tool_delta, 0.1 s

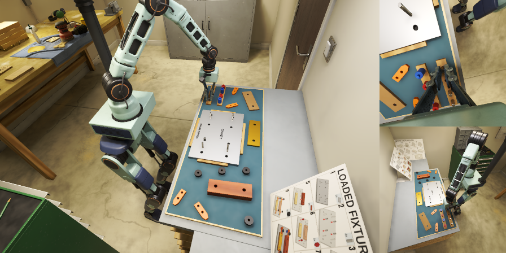R 55 737 946, -1 100 0, -97 -1 26, 10. Base. Camera 786, -6 72 69, 100 8 0

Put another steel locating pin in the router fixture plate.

R500500494500500500490 B500500500
